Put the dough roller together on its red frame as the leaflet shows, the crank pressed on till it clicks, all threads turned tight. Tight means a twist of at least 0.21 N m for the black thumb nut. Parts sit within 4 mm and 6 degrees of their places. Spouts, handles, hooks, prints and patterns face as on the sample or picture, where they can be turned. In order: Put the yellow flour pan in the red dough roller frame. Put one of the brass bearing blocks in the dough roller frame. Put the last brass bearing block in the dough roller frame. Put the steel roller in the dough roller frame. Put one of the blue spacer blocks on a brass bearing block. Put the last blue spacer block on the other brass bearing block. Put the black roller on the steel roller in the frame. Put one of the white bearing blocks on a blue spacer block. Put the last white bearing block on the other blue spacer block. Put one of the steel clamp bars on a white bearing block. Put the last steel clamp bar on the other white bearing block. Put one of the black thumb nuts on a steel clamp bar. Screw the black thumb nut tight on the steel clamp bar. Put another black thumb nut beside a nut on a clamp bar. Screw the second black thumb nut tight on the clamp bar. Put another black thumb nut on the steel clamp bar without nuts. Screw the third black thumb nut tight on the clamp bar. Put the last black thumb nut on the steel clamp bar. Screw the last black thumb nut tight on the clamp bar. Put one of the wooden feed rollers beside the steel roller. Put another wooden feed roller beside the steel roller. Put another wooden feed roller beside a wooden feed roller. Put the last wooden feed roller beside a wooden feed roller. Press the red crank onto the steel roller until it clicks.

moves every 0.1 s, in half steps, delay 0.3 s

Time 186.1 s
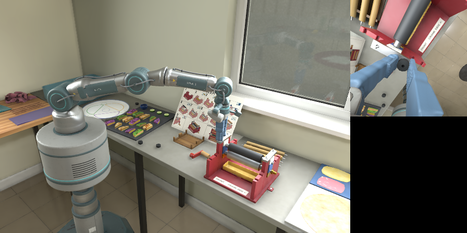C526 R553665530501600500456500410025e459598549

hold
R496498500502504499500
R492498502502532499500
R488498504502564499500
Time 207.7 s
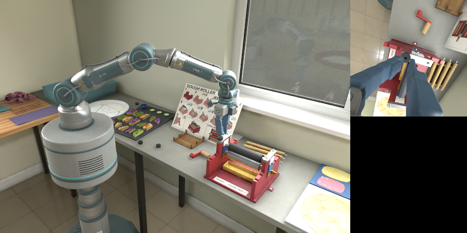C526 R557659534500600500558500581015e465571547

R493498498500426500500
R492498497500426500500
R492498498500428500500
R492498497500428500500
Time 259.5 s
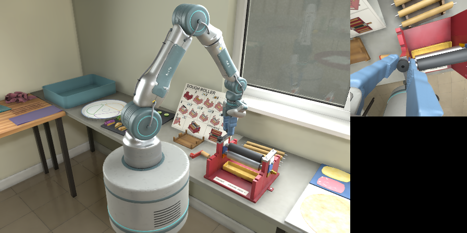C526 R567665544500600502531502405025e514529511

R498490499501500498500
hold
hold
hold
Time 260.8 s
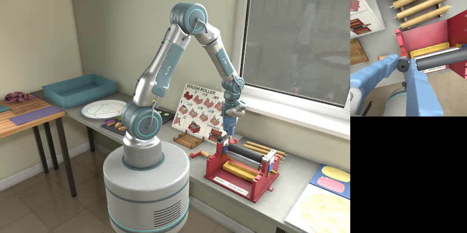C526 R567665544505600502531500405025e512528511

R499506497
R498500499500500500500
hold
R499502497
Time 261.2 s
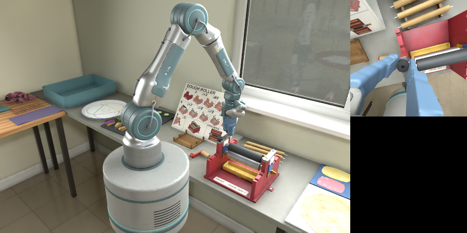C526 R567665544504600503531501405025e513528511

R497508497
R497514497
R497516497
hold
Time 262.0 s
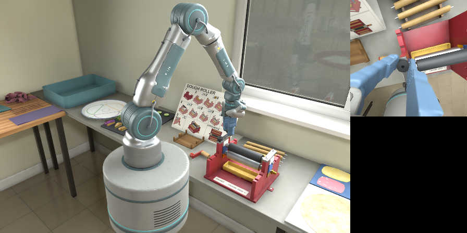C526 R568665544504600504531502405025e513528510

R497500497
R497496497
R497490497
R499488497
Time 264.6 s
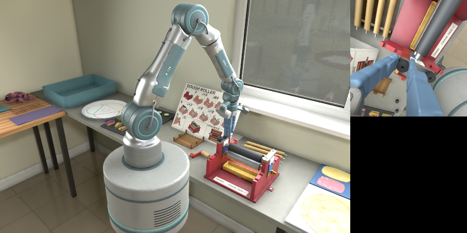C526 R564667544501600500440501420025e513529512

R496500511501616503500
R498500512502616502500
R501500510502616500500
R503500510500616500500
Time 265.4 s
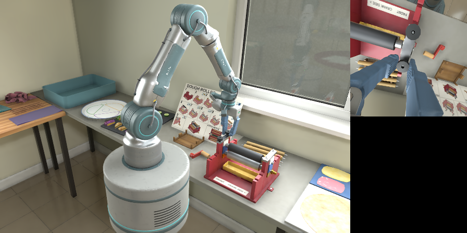C526 R563667549500600500432500573025e512529514

R512500501500616500500
R512500498500616500500
R511500495500616500500
R512500492500616500500
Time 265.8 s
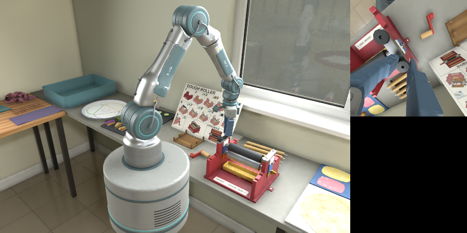C526 R565667550500600500512500599025e514530515

R510500490500616500500
R507500488497616500500
R505500487497616501500
R502500486500616500500
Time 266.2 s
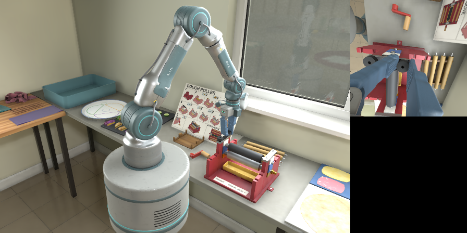C526 R568667550500600501583499555025e515531514

R499500486500614500500
R498500486498600500500
R496500491498578501500
R496500493498546501500
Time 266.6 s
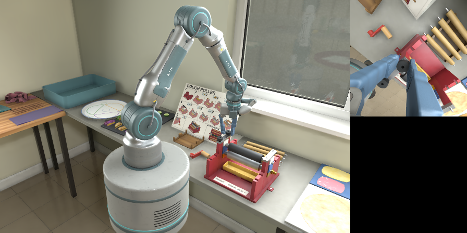C526 R569667547500600501596500472025e516531513

hold
hold
hold
R499500499500500500510
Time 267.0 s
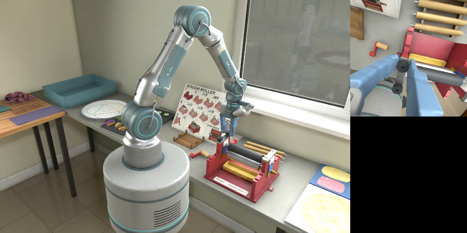C526 R568667546501600501572500431025e515530512

R499500499500500500509
hold
hold
R500494497500482500500
R504488496500452500500
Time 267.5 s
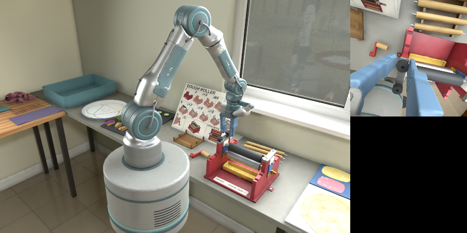C526 R568668545500600501572500430035e515530512

R507488502500420500500
R506494508500398500500
R502498514500386500500
R497498515500382500500
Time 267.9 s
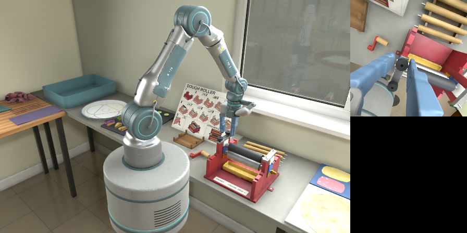C526 R569666545500600501587500450034e515530512

R494498514502382500500
R491498514502382500500
R488496512501382498500
R485496509501382498500
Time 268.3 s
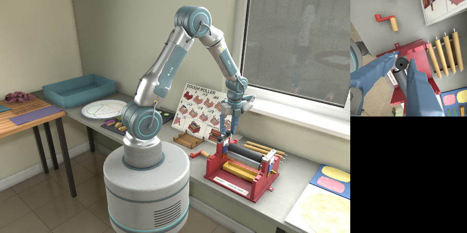C526 R569666548500600500598500522034e516531514

R484498505500382500500
R483498502500382500500
R481498498502382500500
R482498492502382500500
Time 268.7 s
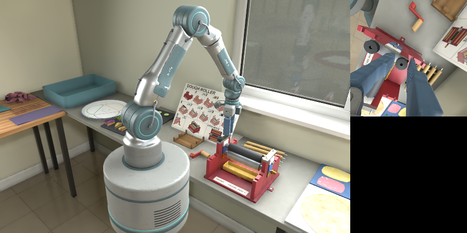C526 R567666551500600501534499594034e514530515

R484498488500382500500
R486498487500382500500
R488498486500382500500
R493498482500382500500
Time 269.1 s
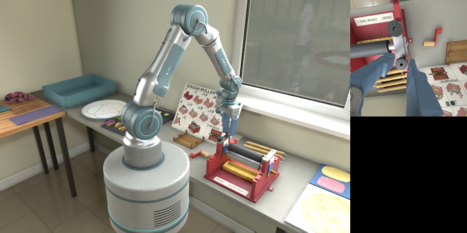C526 R563666551500600501448499585034e512529514

R496498482500382500500
R500498482500382500500
R504498482500382500500
R506498483500382500500
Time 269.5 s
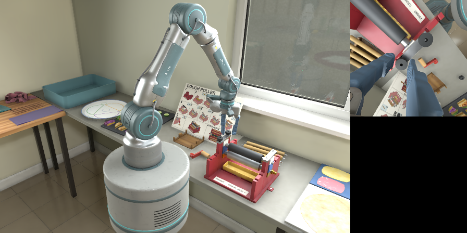C526 R561666548500600501401500513034e511528513

R509498484500382500500
R513498487501382498500
R512498493502392499500
R511496499499408498500
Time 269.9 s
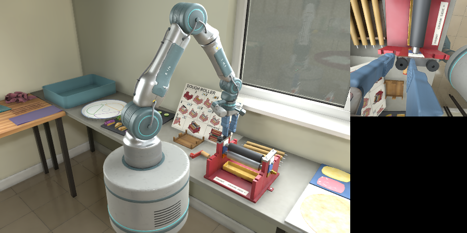C526 R562666544500600501428500431034e511528511

R509496502499436498481
R502498502500470500500
hold
hold
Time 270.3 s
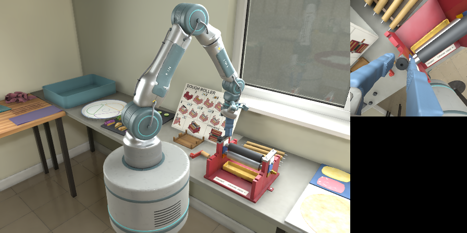C526 R565666544500600501495501400034e513528511

hold
hold
hold
hold
R494498496500532500500
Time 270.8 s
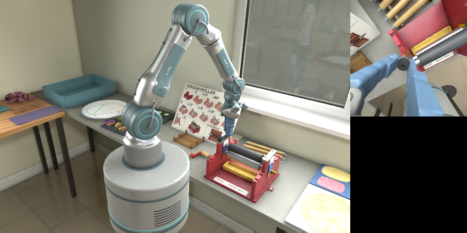C526 R566666544500600500502500400025e513529511

R490498498500564500500
R488498501500588500500
R486498503500604500500
R487498505500610500500
R490498507500610500500
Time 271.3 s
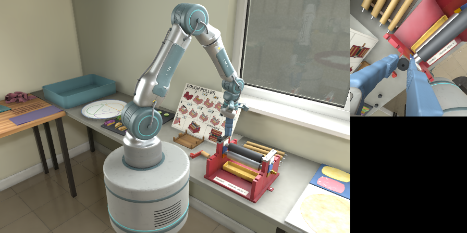C526 R565666544500600500471500404025e513529511

R492498509501610501500
R494498510502610501500
R498498512500610500500
R500498512500610500500
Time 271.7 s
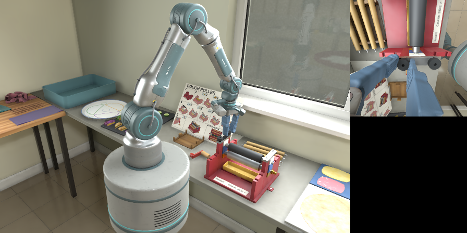C526 R563666546500600500410500456025e512528512

R503498512500610500500
R505498509500608500500
R506498508500608500500
R511498507500610500500
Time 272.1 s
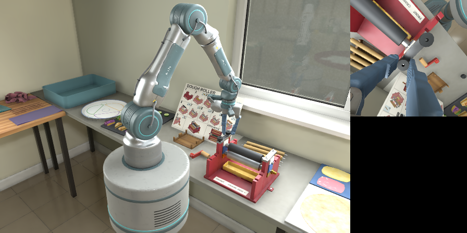C526 R562666548500600500407500537024e512529513

R512498504500610500500
R513498502500610500500
R513498499500610500500
R512498497500610500500
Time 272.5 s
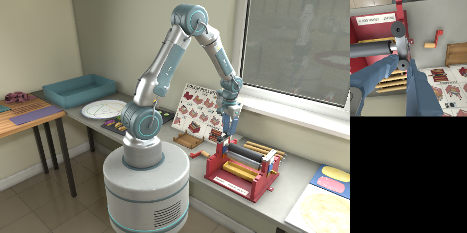C526 R564666550500600501464499593025e513530514

R511498494498610500500
R512498491498610501500
R510498489498610501500
R507498487499610501500
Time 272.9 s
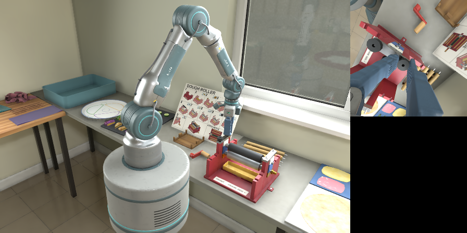C526 R567666550500600501545499589025e514530514

R504498486497608501500
R501498486497608501500
R499498486500610502500
R496498486500608500500
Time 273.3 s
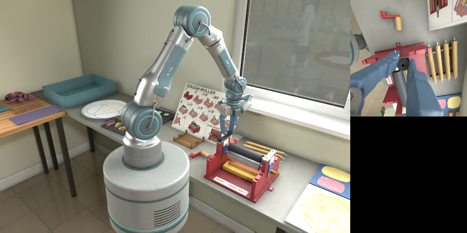C526 R568666548500600501596500527025e515530513

R495498487499594502500
R495498489499576503500
R495498493500544500500
hold
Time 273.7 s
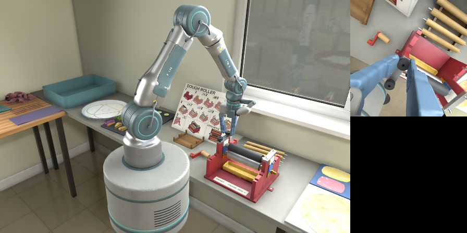C526 R568666546501600501586500450025e515530512

hold
hold
R499498496500500500510
R499498496500500500509
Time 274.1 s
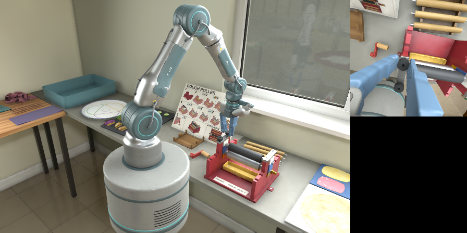C526 R568666545500600501570500428025e514530512

hold
R499498499
R503498500500484500500
R507498501500454500500
R508498503500426500500
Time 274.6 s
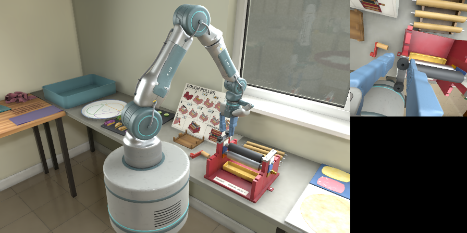C526 R568666545500600501570500428034e514530512

R506498508500404500500
R504496512502394499500
R500496515502390499500
R495498514500390500500
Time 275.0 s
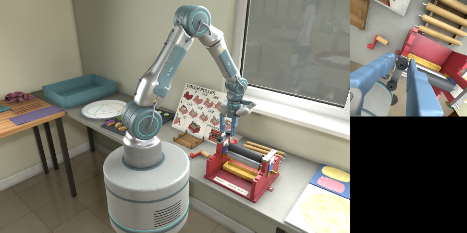C526 R569667545500600500588500453034e515530512

R492498513500390500500
R492498512500390500500
R488498509501390498500
R485498508501390499500
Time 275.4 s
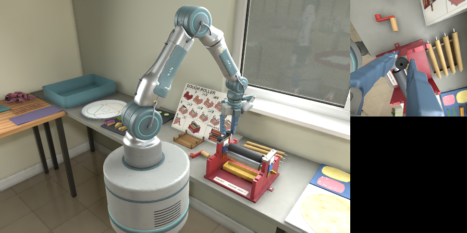C526 R569666549500600500595500533034e516531514

R483498504501390502500
R483498501501390502500
R483498497500390500500
R484496494502390498500
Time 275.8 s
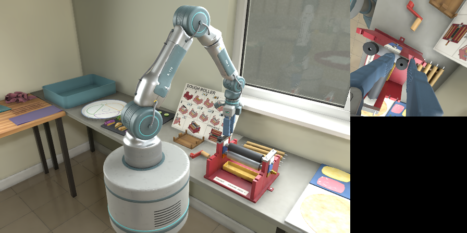C526 R567666551501600500539499592034e514531515

R486496491502390500500
R486498487500390500500
R488500486500390500500
R492498485500390500500
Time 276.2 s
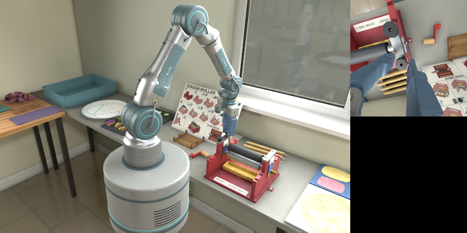C526 R564666551500600501458499591034e512530515

R495498482500390500500
R498498482500390500500
R502496484500390500500
R505496487500398500500
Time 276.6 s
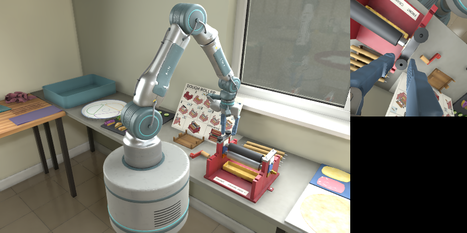C526 R561667549500600501405500530034e511529513

R508498490500414500500
R506498494501440498481
R502498497
R500498497500494500500
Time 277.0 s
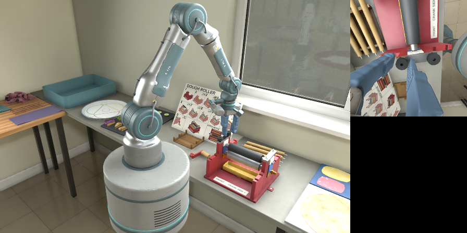C526 R562666545500600501412500452034e511528512

R499498499
hold
hold
hold
